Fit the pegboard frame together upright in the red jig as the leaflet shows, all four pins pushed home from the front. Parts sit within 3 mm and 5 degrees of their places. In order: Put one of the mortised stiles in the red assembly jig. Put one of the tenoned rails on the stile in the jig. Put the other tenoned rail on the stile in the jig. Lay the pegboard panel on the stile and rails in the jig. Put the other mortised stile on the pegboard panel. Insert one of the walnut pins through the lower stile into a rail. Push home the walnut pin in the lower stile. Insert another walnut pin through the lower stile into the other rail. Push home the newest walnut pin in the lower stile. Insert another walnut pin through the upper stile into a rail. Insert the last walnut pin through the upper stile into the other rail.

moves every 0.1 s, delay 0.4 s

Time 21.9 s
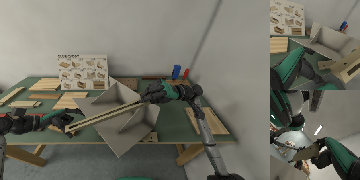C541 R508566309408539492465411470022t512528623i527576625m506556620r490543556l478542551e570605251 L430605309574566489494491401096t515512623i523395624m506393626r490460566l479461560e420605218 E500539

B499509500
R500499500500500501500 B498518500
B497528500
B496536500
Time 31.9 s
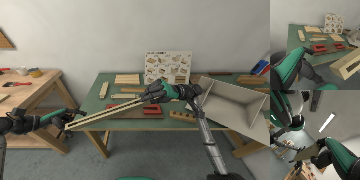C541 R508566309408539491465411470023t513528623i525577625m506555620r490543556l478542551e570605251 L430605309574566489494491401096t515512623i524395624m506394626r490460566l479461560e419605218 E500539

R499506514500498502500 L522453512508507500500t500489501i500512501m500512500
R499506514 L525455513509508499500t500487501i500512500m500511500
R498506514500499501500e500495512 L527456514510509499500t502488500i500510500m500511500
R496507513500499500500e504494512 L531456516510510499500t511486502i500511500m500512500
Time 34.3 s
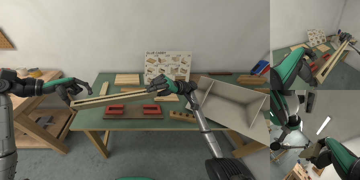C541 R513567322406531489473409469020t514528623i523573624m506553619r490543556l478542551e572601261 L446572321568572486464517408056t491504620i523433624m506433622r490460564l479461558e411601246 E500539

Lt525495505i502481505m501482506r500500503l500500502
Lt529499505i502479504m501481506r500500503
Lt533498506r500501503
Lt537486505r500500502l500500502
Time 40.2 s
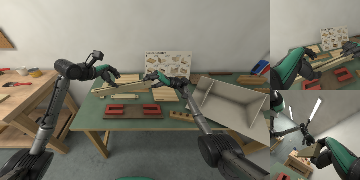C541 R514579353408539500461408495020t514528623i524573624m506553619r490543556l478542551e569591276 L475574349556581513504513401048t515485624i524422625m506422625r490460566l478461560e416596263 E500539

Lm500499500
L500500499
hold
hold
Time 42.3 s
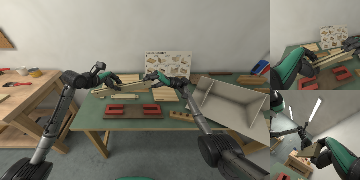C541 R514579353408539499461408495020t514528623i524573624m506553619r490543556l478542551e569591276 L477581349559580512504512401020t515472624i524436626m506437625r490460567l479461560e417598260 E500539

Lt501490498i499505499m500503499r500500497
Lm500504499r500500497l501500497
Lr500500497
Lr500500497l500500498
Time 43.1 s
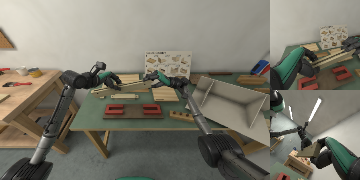C541 R514579353408539500461408495019t515528623i525573624m506552619r490543556l478542551e569591276 L477581349559580512504512401018t515471624i524438625m507438625r490460561l479460555e417598260 E500539

R500500499t500500499i500502500m500502500
Rt500500499i500504501m500503501 Lr499499499l500499498
Rt501499500i501505501m500504501
Rt501491500i500512501m500518504r500498504l500499503
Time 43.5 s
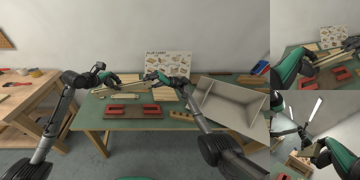C541 R514579353408540499461408495022t515525624i525572624m506552619r490543556l478542551e569590277 L477581349559580512504512401018t515471624i524438625m507438625r491460558l479460553e417598260 E500539

Rt501484501i500521501m501529505 Lr500498499
Rt500482501i500529500m501528504r500498507l501498506
Rt500483500i499535497m500522502l500499504
Rt500490500i498533496m500512501r500500504l500500503
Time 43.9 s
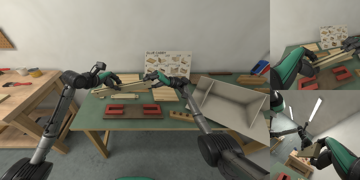C541 R514579353408539499461408495026t515524623i525573624m506556620r490543556l478542551e569591277 L477581349559580512504512401018t515471624i524438625m507438625r490459557l478459551e417598260 E500539

Rr500500502l500500502
Ri500494502r500500502
Ri501486504m500501500
Ri501486503r500500502l501500501
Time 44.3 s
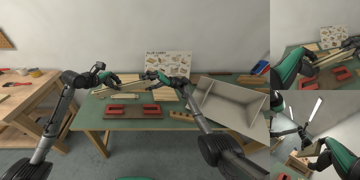C541 R514579353408539499461408495078t515503624i524604624m506589625r490541563l478540557e569591277 L477581349559580512504512401018t515471624i523438625m507438625r490457556l478459551e417598260 E500539

Ri500491501
Ri500494500
Rl500499501
hold
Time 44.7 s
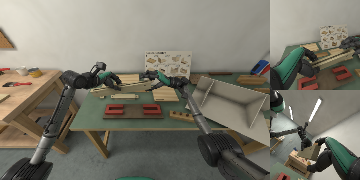C541 R514579353408539499461408495082t515500624i523602625m506593625r490541565l478540558e569591277 L477581349559580512504512401018t515471624i523438625m507438625r490457556l478459551e417598260 E500539

R507497500
R520492500
R531488501
R536487500500501500500
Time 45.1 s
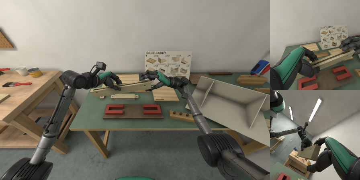C541 R514579353408539499461408495078t515500624i523594625m506593625r490541566l479539559e569591277 L477581349559580512504512401018t515471624i523438625m507438625r490457556l478459551e417598260 E500539

R533492496496503499500e520499493 L503500500499500500500
R527500489490505497500e523508479 L508501501497501501500
R521508484485508496500 L512503502495501502500
R517511481483509496500 L513504502494501503500
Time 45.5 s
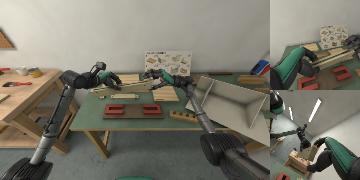C541 R522576353408539499461408495078t515500624i523594625m506593625r490541566l478539560e573589277 L477581349559580512504512401018t515471624i523438625m507438625r490457556l478459551e417598260 E500539

R516512481483509496500 L513506502494500503500
R515513481483509496500 L513509502495500502500
R515513481483510496500 L512512502495501502500
R515513481483510495500 L511514502495501502500
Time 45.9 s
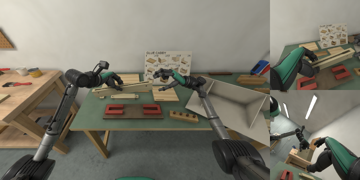C541 R533577349410543501458410512078t515500624i523594625m506593625r490541566l478539560e582594266 L481582350557582508503507400018t515471624i523438625m507438625r490457556l478459551e420597264 E500539

R516513481483509495500 L510514502496500502500t503491497m499504498
R516513481483509496500 L509515502496500502500
R516513481482509496500 L508515502496500502500
R515513481482509496500 L508515501497501501500
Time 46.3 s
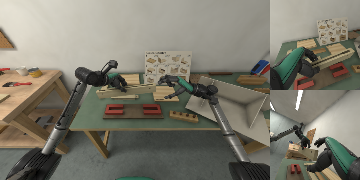C541 R539582341412548502456419539078t515500624i523594625m506593625r490541566l478539560e589597251 L486587350554584501502500400018t515471624i523438625m507438625r490457556l478459551e423597267 E500539

R515512481483509495500 L507516501497500501500
R516512481483509495500 L506517501497500501500
R516513482483510495500 L506516501497500501500t501491498i500506498m500503499
R516513482483510496500 L506516501498500501500
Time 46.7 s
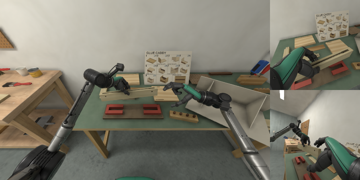C541 R546588333416554501459435563078t515500624i523594625m506593625r490541566l478539560e597596237 L489593351552585496502494400018t516471624i524438625m506438625r490457556l478459551e425597268 E500539

R515513481483509496500 L506516501498500501500
R515513481483509495500 L506517501497501501500
R515513482483509495500 L506517501497501501500
R516513482483509495500 L505516501498500501500
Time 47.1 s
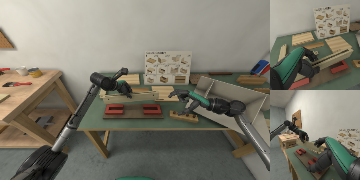C541 R552593326419559499465454582078t515500624i523594625m506593625r490541566l478539560e603591224 L492600352551586492502490401018t516471624i524438625m506438625r490457556l478459551e427598268 E500539

R516513482483509496500 L505516500498500501500
R516513482483509495500 L506517500498500501500
R516513482482509495500 L506517501498500501500
R515512482482509495500e509480485 L505517501498500501500
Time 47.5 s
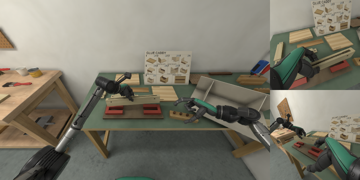C541 R558599318422563495475478594078t515500624i523594625m506593625r490541566l478539560e608584214 L494608352550586488501486401018t516471624i524438625m506438625r490457556l478459551e429598267 E500539

R512510485486507496500e507484489 L503513501498500501500
R506505492 L502506500
hold
R500499501500500500500
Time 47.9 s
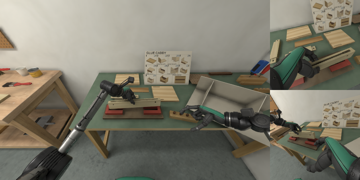C541 R565604311425565489488503599078t515500624i523594625m506593625r490541566l478539560e611577207 L497615352548586486501483401018t516471624i524438625m506438625r490457556l478459551e430599267 E500539

hold
hold
R500500499 L497500500500501502500
L495501500500502503500
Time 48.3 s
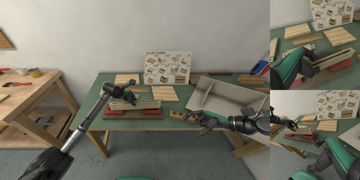C541 R567606308426566487493512599078t515500624i523594625m506593625r490541566l478539560e612575206 L497617352548586484501481402018t516471624i524438625m506438625r490457556l478459551e431599267 E500539

L493501501500502504500
L493501501500501504500
hold
hold
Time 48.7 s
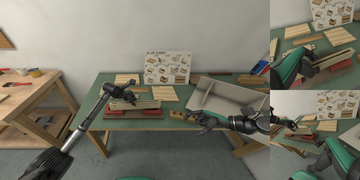C541 R567607308426566487493512599078t515500624i523594625m506593625r490541566l478539560e612575206 L497618352546587484501481402018t516471624i524438625m506438625r490457556l478459551e430598268 E500539

hold
hold
hold
L499503499499501500500
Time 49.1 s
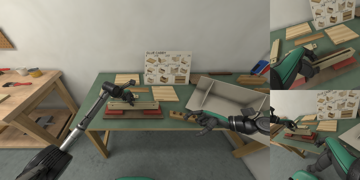C541 R567607308426566487493512599078t515500624i523594625m506593625r490541566l478539560e612575206 L495618352542589483500481402018t516471624i524438625m506438625r490457556l478459551e430598268 E500539

L499506499
L499506500501501500500
L500503501503501500500
L500501501505500500500
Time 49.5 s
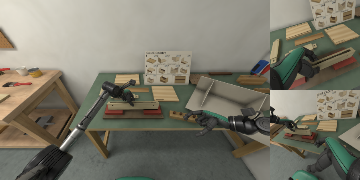C541 R567607308426566487493512599078t515500624i523594625m506593625r490541566l478539560e612575206 L495618352542589483500481402018t516471624i524438625m506438625r490457556l478459551e430598268 E500539

L500500500506500500500
L500500497508500500500
L500500495509500500500
L500500495509500500500
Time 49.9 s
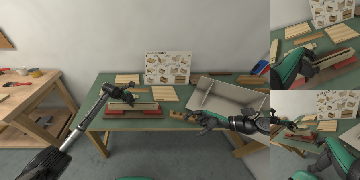C541 R567607308426566487493512599078t515500624i523594625m506593625r490541566l478539560e612575206 L494621353542589484498483401018t516471624i524438625m506438625r490457556l478459551e429599267 E500539

L500501496508500500500
L500502497505500500500
L500503497503500500500
L500503498
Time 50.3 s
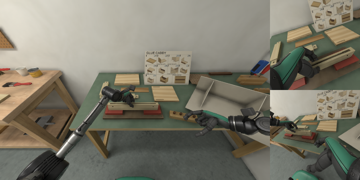C541 R567607308426566487493512599078t515500624i523594625m506593625r490541566l478539560e612575206 L494621352542591494499494400018t516471624i524438625m506438625r490457556l478459551e427601262 E500539

Lt500491498i498506498
hold
hold
L500502501
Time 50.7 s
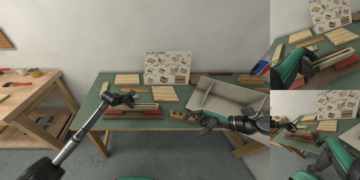C541 R567607308426566487493512599078t515500624i523594625m506593625r490541566l478539560e612575206 L494622351542591501499501400018t516471624i524438625m506438625r490457556l478459551e426602259 E500539

L500506501499500499500
L500507501
L500507500499500500500
hold
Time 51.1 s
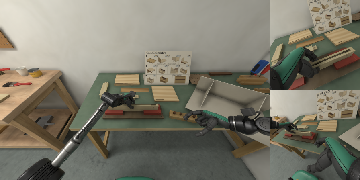C541 R567607308426566487493512599078t515500624i523594625m506593625r490541566l478539560e612575206 L494622351542591501499501400018t515471624i523438625m506438625r490457556l478459551e426602259 E500539

hold
hold
Lt501493498i500504499m500502499
Lt500498500i500501500m500501500
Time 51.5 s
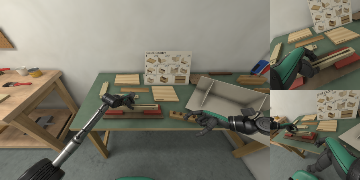C541 R567607308426566487493512599078t515500624i523594625m506593625r490541566l478539560e612575206 L495625351542591500499500400018t515471624i523439625m506438625r490457556l478459551e426602259 E500539

Lt500501500i500499500m500499500
Lt500501500m500499500
L500501500t500502500i500498500m500498500
Lt500503500i500498500m500497500
Lt500506500i500493500m500493500r500501501l500501501
Lt500508500i500489500m500490500r500501502l501503503
Lr500502506l500502505
Lm500495500r500501504
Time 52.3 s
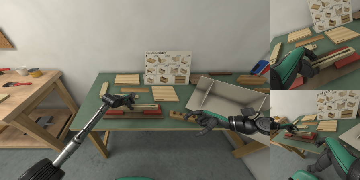C541 R567607308426566487493512599078t515500624i523594625m506593625r490541566l478539560e612575206 L494626351542591499499500400022t515473624i524436625m506436625r490457556l478459551e426602259 E500539

Ll500500503
Lr500502503l500499503
Lr500502503
Lr500501503l501500502
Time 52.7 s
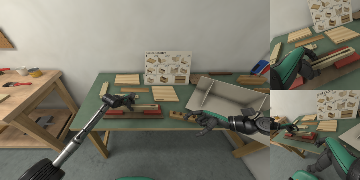C541 R567607308426566487493512599078t515500624i523594625m506593625r490541566l478539560e612575206 L495626351542591499499500400040t515481624i524426625m506426625r490459560l478461554e426602259 E500539

hold
Lr500499501l501500501
Lr500499501l500500501
L499497500t500503500i500497500m500497500r500499501
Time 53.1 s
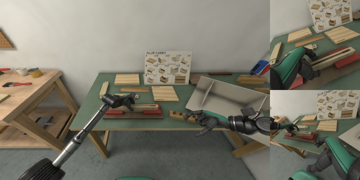C541 R567607308426566487493512599078t515500624i523594625m506593625r490541566l478539560e612575206 L495626351542591499499500400042t515482624i524425625m506425625r490461564l478461558e426602259 E500539

L498486500t500509500i500491500m500491500
L496473501500499500500t500513500i500486500m500486500r500500501
L497470507501493499500t500511500i500489500
L498474513502487498500
L499480516502483498500
L499484518503481498500
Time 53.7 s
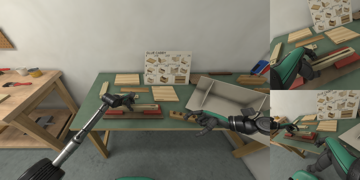C541 R567607308426566487493512599078t515500624i523594625m506593625r490541566l478539560e612575206 L494622351542591499499500400053t515487624i524419625m506419625r490460566l478461559e426601260 E500539

L498488518503481498500e511497509
L497489518503481497500e504494512
L494490518503480497500e500492514
L492493518503480498500e501492514
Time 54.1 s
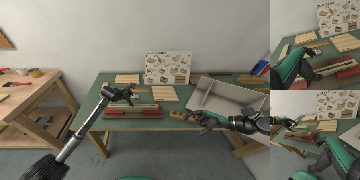C541 R567607308426566487493512599078t515500624i523594625m506593625r490541566l478539560e612575206 L493612357543590510517502402070t515496624i524411625m506411625r490460566l478461559e432601263 E500539

L489495518503481498500e500491514
L487496518503481498500e499491514
L483499518503481498500e498491514
L480501518503481498500e498491513
